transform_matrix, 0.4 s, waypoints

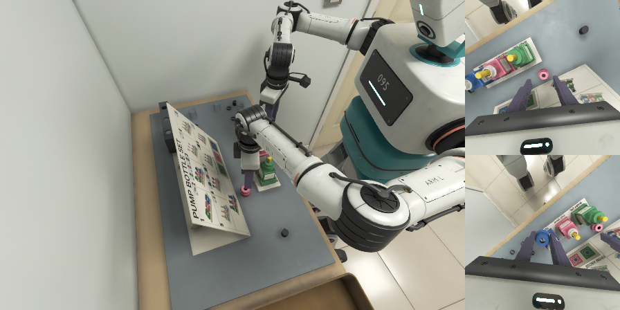R 392 -112 163, 0 0 -100, 53 85 0, 37. L 486 93 122, -1 0 -100, 5 100 0, 58. Base. Camera 541 467 754, -1 -59 -81, -100 3 -1
right matrix: -0.846 0.534 -0.001 0.392 0.534 0.846 -0.001 -0.112 0.000 -0.002 -1.000 0.163; gripper: 0.037
left matrix: -0.999 0.051 -0.012 0.486 0.051 0.999 0.002 0.093 0.012 0.001 -1.000 0.122; gripper: 0.058
base: 0.000 0.000 0.000

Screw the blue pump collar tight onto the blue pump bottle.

right matrix: -0.989 -0.147 0.001 0.447 -0.147 0.989 -0.002 -0.105 -0.001 -0.002 -1.000 0.195; gripper: 0.030
left matrix: -0.969 -0.248 -0.008 0.488 -0.248 0.969 0.001 0.095 0.008 0.003 -1.000 0.066
